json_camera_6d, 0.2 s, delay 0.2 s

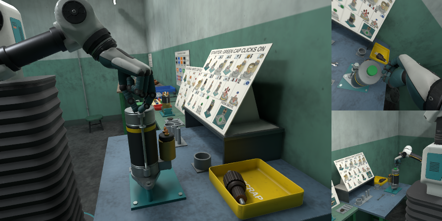R -63 -9 480, 7 96 25, 100 -7 -3, 0, tips 14 39 124, 24 56 125, 5 53 125, -10 41 57, -22 41 51. Base. Camera 361, -7 -96 -25
{"arm": {"position": [-0.063, -0.009, 0.480], "rotation": [0.010, -0.255, 0.967, 0.997, -0.066, -0.028], "gripper": 0.000, "thumb": [0.014, 0.039, 0.124], "index": [0.024, 0.056, 0.125], "middle": [0.005, 0.053, 0.125], "ring": [-0.010, 0.041, 0.057], "little": [-0.022, 0.041, 0.051]}, "base": [0.000, 0.000, 0.000]}

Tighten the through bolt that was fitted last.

{"arm": {"position": [-0.062, -0.010, 0.482], "rotation": [0.757, -0.220, 0.615, 0.649, 0.149, -0.746], "gripper": 0.000, "thumb": [0.016, 0.050, 0.120], "index": [0.023, 0.051, 0.123], "middle": [0.006, 0.051, 0.124], "ring": [-0.010, 0.042, 0.056], "little": [-0.021, 0.042, 0.051]}, "base": [0.000, 0.000, 0.000]}
